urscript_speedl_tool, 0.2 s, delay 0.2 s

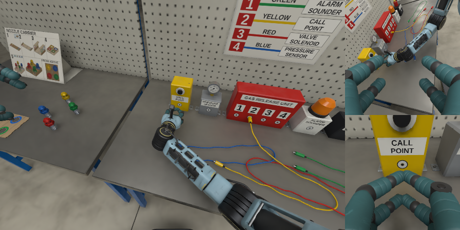R 18 529 488, 24 36 90, 97 0 -25, 0, tips 19 -3 131, 19 6 132, -19 5 128, -19 -5 128. L -306 178 207, 87 46 18, 1 36 -93, 51, tips 19 33 131, 19 -33 131, -19 -33 131, -19 33 131. Base. Head 0 48. Camera 1457, 0 74 67, 100 0 0

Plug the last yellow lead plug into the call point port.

speedl(in_tool([-0.004, 0.055, -0.041, 0.24, -0.28, -0.17]), a=5) # right
rq_move(237) # right
set_thumb([0.000, -0.186, 0.060]) # right
set_index([0.000, 0.235, 0.100]) # right
set_middle([0.000, 0.205, 0.080]) # right
set_ring([0.000, -0.205, 0.080]) # right
speedl(in_tool([0.000, 0.000, 0.000, 0.00, 0.00, 0.00]), a=5) # left
rq_move(139) # left
set_thumb([0.000, 0.000, 0.000]) # left
set_index([0.000, 0.000, 0.000]) # left
set_middle([0.000, 0.000, 0.000]) # left
set_ring([0.000, 0.000, 0.000]) # left
set_base([0.000, 0.000, 0.00])
set_head([0.00, 0.00])
